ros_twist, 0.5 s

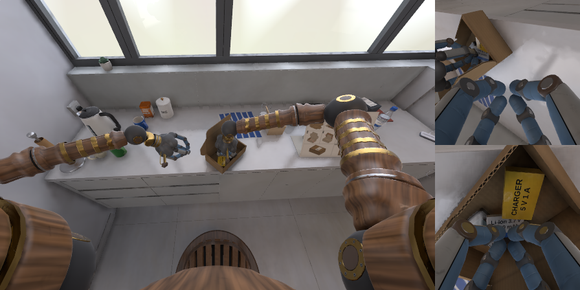R 661 -45 64, 24 4 -97, 67 71 20, 13, tips 0 -17 177, 14 -1 177, -1 15 177, -15 -1 177. L 596 179 165, 29 -57 -77, -67 45 -59, 14, tips 0 18 178, 16 -2 178, -1 -16 178, -15 2 178. Base. Head 0 52. Camera 112 2 827, 62 0 -79, 0 -100 0

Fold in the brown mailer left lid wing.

right_twist: {linear: {x: -0.009, y: -0.071, z: 0.038}, angular: {x: -0.05, y: 0.05, z: 0.58}}
right_gripper: {position: 0.026}
right_thumb: {thumb_x: 0.000, thumb_y: -0.006, thumb_z: -0.001}
right_index: {index_x: 0.007, index_y: 0.001, index_z: 0.000}
right_middle: {middle_x: 0.002, middle_y: 0.009, middle_z: 0.002}
right_ring: {ring_x: -0.007, ring_y: 0.000, ring_z: 0.002}
left_twist: {linear: {x: -0.131, y: -0.106, z: -0.016}, angular: {x: 0.38, y: 0.29, z: 0.54}}
left_gripper: {position: 0.027}
left_thumb: {thumb_x: 0.000, thumb_y: 0.010, thumb_z: 0.001}
left_index: {index_x: 0.010, index_y: 0.003, index_z: 0.001}
left_middle: {middle_x: 0.001, middle_y: -0.010, middle_z: 0.000}
left_ring: {ring_x: -0.008, ring_y: -0.002, ring_z: 0.001}
cmd_vel: {linear: {x: 0.000, y: 0.000}, angular: {z: 0.000}}
head: {pan: 0.00, tilt: 0.00}
